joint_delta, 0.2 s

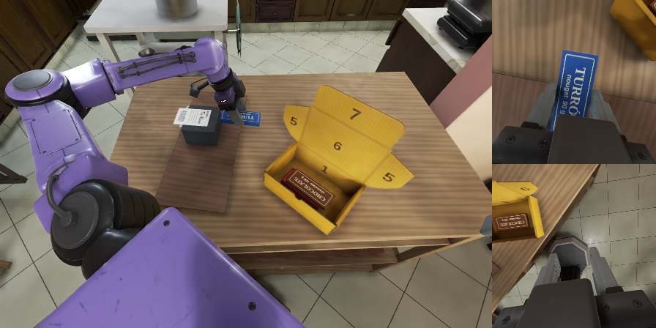R joints 121 54 98 123 -20 -129 119, 378 -164 1171, 20 0 -98, 0 -100 0, 46. L joints 111 85 65 106 -58 -80 -17, 497 395 946, 24 -23 -94, -84 -54 -8, 52. Torso joints 746. Base. Head 40 56. Camera 105 46 1450, 43 36 -83, 64 -77 0

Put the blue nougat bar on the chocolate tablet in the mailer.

R499501500500499501499500 L497456497565513511504495 B500500500
